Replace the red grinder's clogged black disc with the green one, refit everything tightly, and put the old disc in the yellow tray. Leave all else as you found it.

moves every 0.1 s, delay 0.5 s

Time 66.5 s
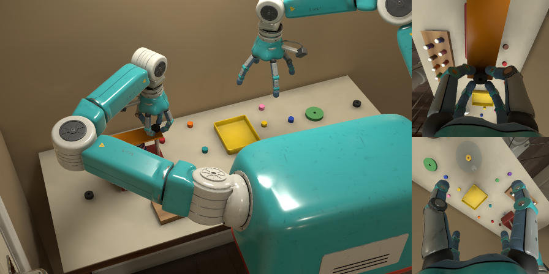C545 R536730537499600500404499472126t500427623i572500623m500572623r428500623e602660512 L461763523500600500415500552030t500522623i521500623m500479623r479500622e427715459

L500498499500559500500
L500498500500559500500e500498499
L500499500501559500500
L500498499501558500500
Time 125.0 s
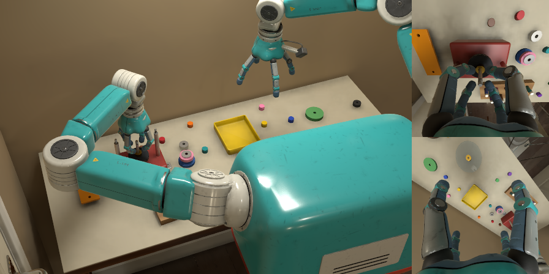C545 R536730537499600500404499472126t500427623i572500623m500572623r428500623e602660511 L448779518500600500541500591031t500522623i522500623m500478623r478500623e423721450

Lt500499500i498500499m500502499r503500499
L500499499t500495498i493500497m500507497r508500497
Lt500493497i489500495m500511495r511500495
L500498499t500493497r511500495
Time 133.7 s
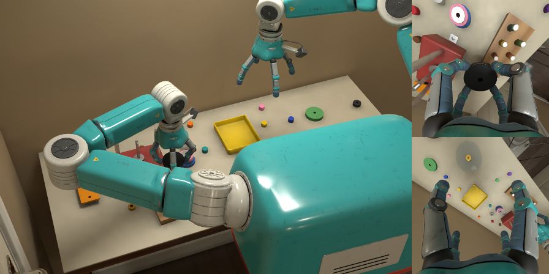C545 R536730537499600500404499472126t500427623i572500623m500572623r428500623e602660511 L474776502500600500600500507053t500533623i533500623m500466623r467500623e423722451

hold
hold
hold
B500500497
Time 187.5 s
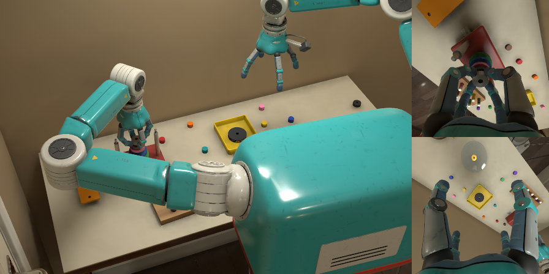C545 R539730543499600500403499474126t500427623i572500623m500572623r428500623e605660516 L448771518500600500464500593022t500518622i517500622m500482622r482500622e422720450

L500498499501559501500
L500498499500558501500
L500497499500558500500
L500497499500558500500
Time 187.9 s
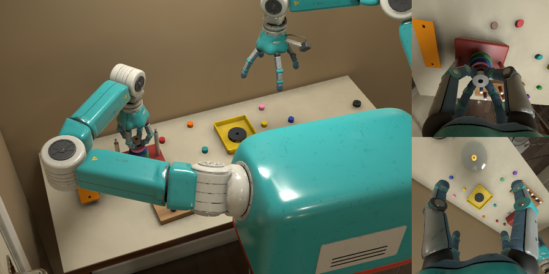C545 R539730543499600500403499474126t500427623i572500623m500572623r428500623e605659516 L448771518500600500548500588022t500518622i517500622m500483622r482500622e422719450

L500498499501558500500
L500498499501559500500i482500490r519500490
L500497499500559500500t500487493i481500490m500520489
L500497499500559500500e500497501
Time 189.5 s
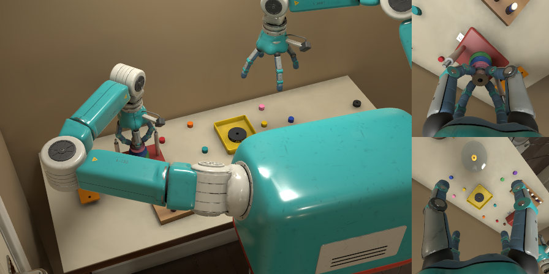C545 R539730543499600500403499474126t500427623i572500623m500572623r428500623e605659516 L448771518500600500548500412029t500521622i521500622m500479623r479500622e422720450

L501498499500442500500i501500501
L501499499500442500500m500499500
L500499499499442499500
L500499500499442499500
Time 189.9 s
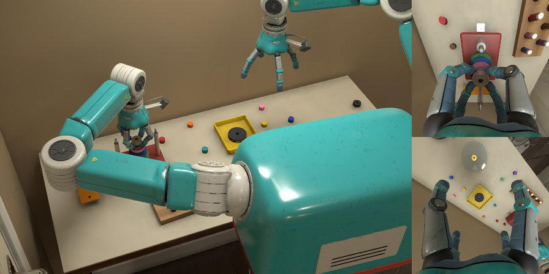C545 R539730543499600500403499474126t500427623i572500623m500572623r428500623e605659516 L448771518500600500598500481033t500523622i523500622m500477623r477500622e422720450

L500499500500442500500
L500499499500441501500
L500498499499442500500
Re500501500 L500498499499442500500e500496500
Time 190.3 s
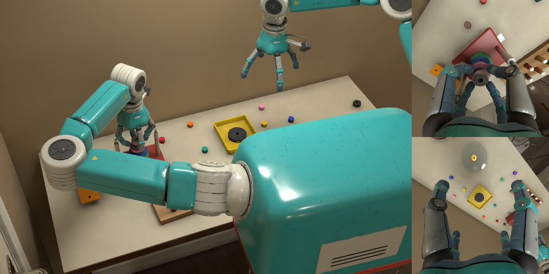C545 R539730543499600500403499474126t500427623i572500623m500572623r428500623e605659517 L448771518500600500578500562035t500524623i524500623m500476623r476500623e422720450

L501498499500442500500
L501498499500441500500
L501499499500442500500
L500499500499442500500
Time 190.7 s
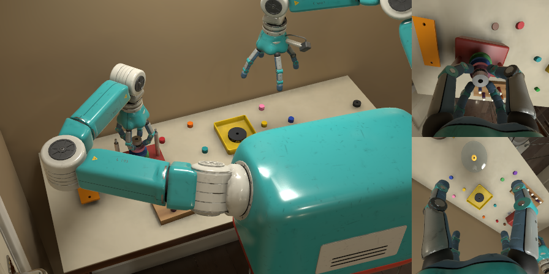C545 R539730543499600500403499474126t500427623i572500623m500572623r428500623e605659517 L448771518500600500503500600035t500524623i524500623m500476623r476500623e422720450

L500499500499442500500
L500499499500442500500
L501499499500442500500t500495500i495500500m500503500r504500500
L500498499500441500500i494500500m500504500r505500500
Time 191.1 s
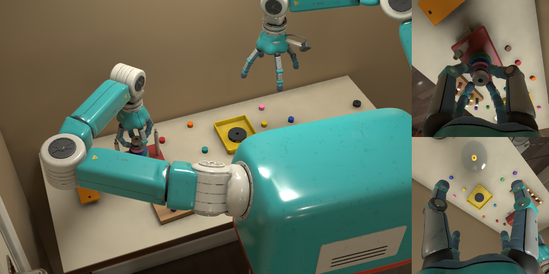C545 R539730543499600500403499474126t500427623i572500623m500572623r428500623e605659516 L448771518500600500426500567035t500524623i524500623m500475623r476500623e422719450

L500498500499446500500t500495500i494500500r505500500
L500499499500466500500t500496500m500504501r505500500
L501499499500487500500t500499500i498500499m500501500r501500500
Lt500495497i491500496m500507497r508500496
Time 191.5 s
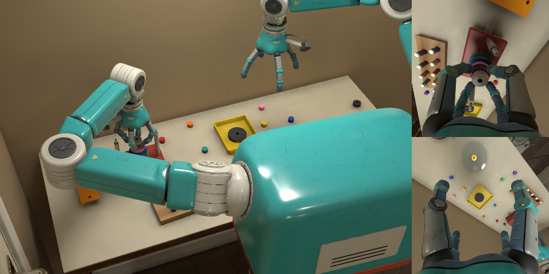C545 R539730543499600500403499474126t500427623i572500623m500572623r428500623e605659516 L448771518500600500401500487035t500524623i524500623m500476623r476500623e422719450

Lt500491495i485500493m500512494r513500493
L500499500500505500500
L500498500501525500500t500491496i485500493m500513494r514500493
L500498500501546500500t500491496i484500492m500513494r515500493
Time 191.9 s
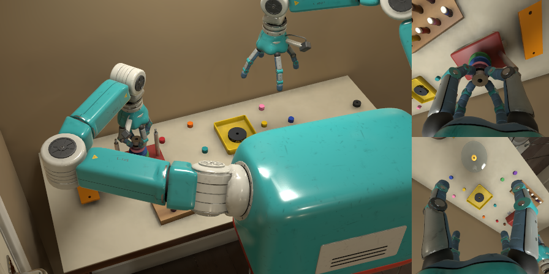C545 R539730543499600500403499474126t500427623i572500623m500572623r428500623e605659516 L448771518500600500428500430026t500519624i520500624m500479624r481500624e422719450

L500498500501556500500e501497500
L501498500500558500500
L501498499500558500500
L500498499501558500500
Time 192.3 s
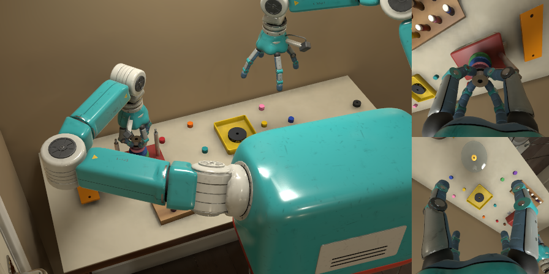C545 R539730543499600500403499474126t500427623i572500623m500572623r428500623e605659516 L448771518500600500423500436023t500517622i518500623m500481622r482500622e422719450

L500498499501558500500
L501498499501559500500
L501498499500559500500
L500498499500558500500
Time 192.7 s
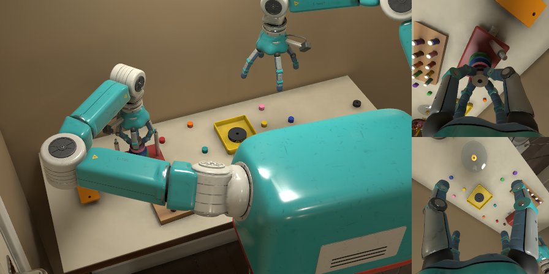C545 R539730543499600500403499474126t500427623i572500623m500572623r428500623e605660516 L448771518500600500403500523023t500517622i518500623m500481622r482500622e422719450

L500498499501558500500
L500498499501558500500
L500498499501558500500
L500498499501559500500e499498499
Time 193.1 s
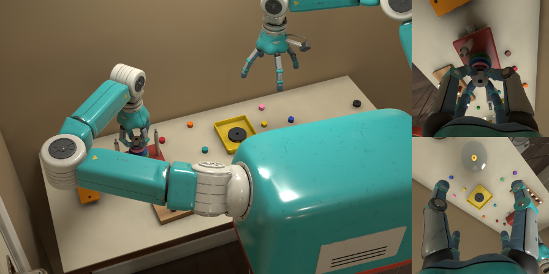C545 R539730543499600500403499474126t500427623i572500623m500572623r428500623e605660516 L448771518500600500446500584023t500517622i518500623m500481622r482500623e422719450

L500498499501559500500
L500498499500558500500
L500498499500558500500t500489495i483500491m500515493r517500491
L499498499501558500500t500490495i485500492m500513494r515500492
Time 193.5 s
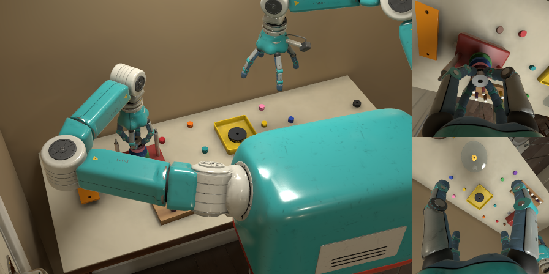C545 R539730543499600500403499474126t500427623i572500623m500572623r428500623e605660516 L448772518500600500528500596023t500517622i518500623m500481622r482500623e422720450

L499498499501559500500
L499498499501559500500t500489494i483500491m500514493r517500491
L499498499501559500500t500487494i480500490m500517492r519500490
L499498499501559501500t500486492i478500488m500519490r521500488e500497500
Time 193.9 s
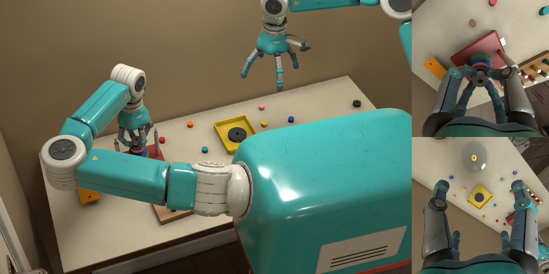C545 R539730543499600500403499474126t500427623i572500623m500572623r428500623e605660516 L448772518500600500592500540023t500517622i518500623m500481622r482500623e422720450

L499498500501558501500
L500498500500558500500t500489495i483500492m500514493r516500492
L500498500500559500500t500496499i494500498m500505498r506500498
L500498500501551500500t500501500i501500500m500499500r499500500
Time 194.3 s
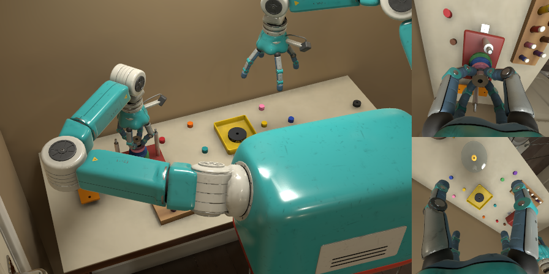C545 R539730543499600500403499474126t500427623i572500623m500572623r428500623e605660516 L448772518501600500590499456022t500517622i518500623m500482622r482500622e422721450

L500498500501511500500t500502500i502500500m500498500r498500500
L500498500500467500500t500503500i503500500m500497500r497500500
L500498500499446500500t500503500i503500500m500497500r497500500
L500499499499442500500m500498500r497500500
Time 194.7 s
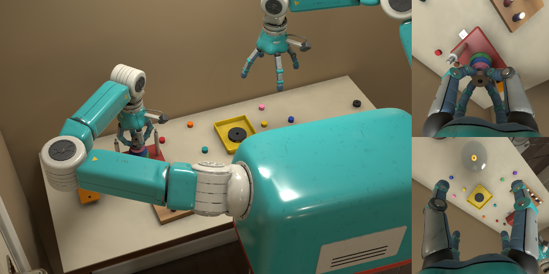C545 R539730543499600500403499474126t500427623i572500623m500572623r428500623e605659516 L448772518500600500524500403022t500517622i518500623m500482622r482500622e422721450

L500499499500442500500
L500499499500441500500t500502500i502500500m500499500r498500500
L501499499499442500500m500498501
L501499499499442500500e500497501
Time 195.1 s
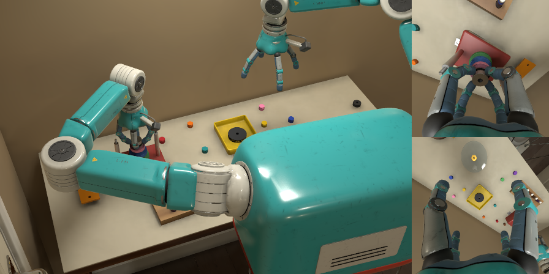C545 R539730543499600500403499474126t500427623i572500623m500572623r428500623e605659516 L448771518500600500528500404028t500521623i521500623m500479622r480500623e422721450

L500499499500442500500t500501500i501500500r499500500
L500498499500442500500
L500498499500441500500
L500498500500442500500
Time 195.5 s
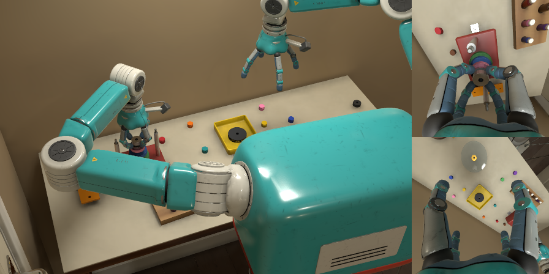C545 R539730543499600500403499474126t500427623i572500623m500572623r428500623e605659516 L448771518500600500591500460032t500523623i523500623m500478622r477500623e422721450

L500499499500442500500m500499500
L501499499499442500500
L501499499499441500500
L500499500500442500500
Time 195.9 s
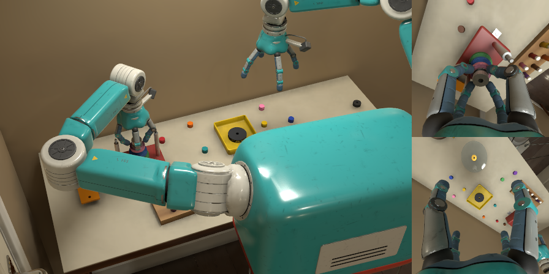C545 R539730543499600500403499474126t500427623i572500623m500572623r428500623e605659516 L448771518500600500590500543035t500524623i524500623m500476623r476500623e422720450

L500498499500442500500
L500498499500442500500e500496500
L500499499499442500500
L501499500499442500500
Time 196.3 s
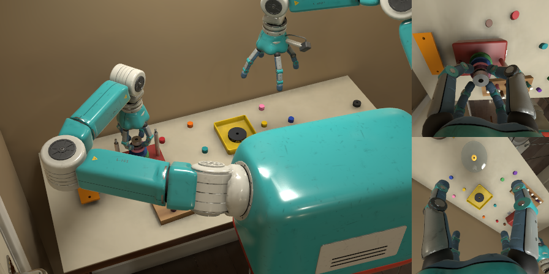C545 R539730543499600500403499474126t500427623i572500623m500572623r428500623e605659516 L448771518500600500525500597035t500524623i524500623m500476623r476500623e422720450

L501499499500442500500
L500498499500442500500
L500498499500442500500
L500499500499442500500t500496500i495500500m500504500r504500500
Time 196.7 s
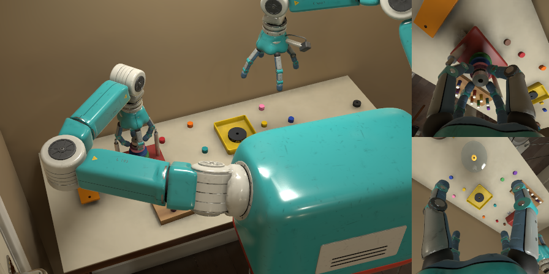C545 R539730543499600500403499474126t500427623i572500623m500572623r428500623e605659517 L448771518500600500434500575036t500524623i524500623m500475623r476500623e422719450

L500499500499441500500t500495500m500505500
L500499499500446500500i494500500m500505500r504500500
L501498499500466500500t500496500m500505500r504500500
L501498499500487500500t500497499i494500498m500506498r505500499
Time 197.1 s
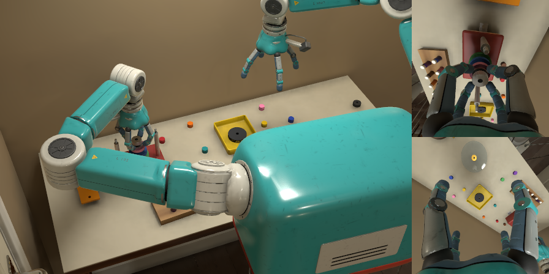C545 R539730543499600500403499474126t500427623i572500623m500572623r428500623e604659517 L448771518500600500400500509036t500524623i524500623m500475623r476500623e422719450

Lt500492496i487500493m500513494r512500494
Lt500490495i484500491m500515492r515500492
L500498500500505500500r514500493
L500498500500525500500
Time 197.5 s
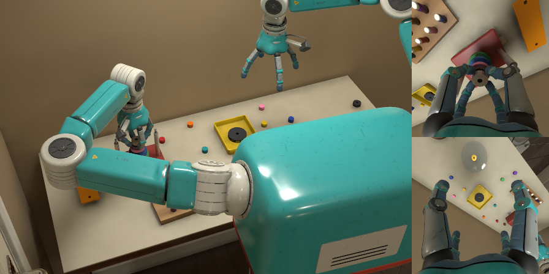C545 R539730543499600500403499474126t500427623i572500623m500572623r428500623e605659517 L448772518500600500424500435027t500520623i520500624m500480623r480500623e422719450

L500498499501546500500t500491495m500514493
Re500501500 L500498499501556500500t500490495i484500492r514500493e500497499
L500497500501558500500m500515493
L500497500500558500500m500515492r515500492
